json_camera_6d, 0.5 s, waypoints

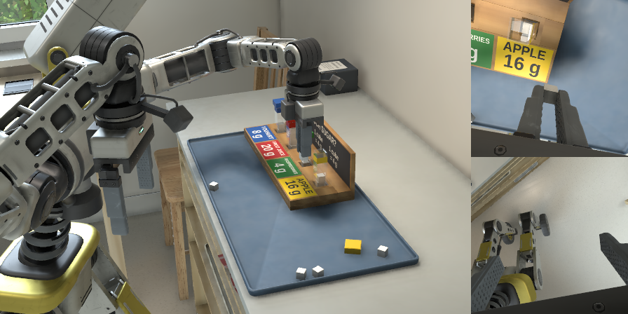R -139 61 899, 6 89 45, -16 45 -88, 110. L 146 -18 1412, 5 89 44, 26 42 -87, 15. Base. Camera 1624, -6 -89 -45
{"right": {"position": [-0.139, 0.061, 0.899], "rotation": [0.985, 0.021, -0.169, -0.160, 0.450, -0.879], "gripper": 0.110}, "left": {"position": [0.146, -0.018, 1.412], "rotation": [0.965, -0.161, 0.208, 0.258, 0.416, -0.872], "gripper": 0.015}, "base": [0.000, 0.000, 0.000]}

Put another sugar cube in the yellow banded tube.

{"right": {"position": [-0.138, 0.061, 0.898], "rotation": [0.985, 0.021, -0.169, -0.161, 0.449, -0.879], "gripper": 0.110}, "left": {"position": [0.183, -0.043, 1.458], "rotation": [0.972, -0.151, 0.178, 0.226, 0.420, -0.879], "gripper": 0.011}, "base": [0.000, 0.000, 0.000]}
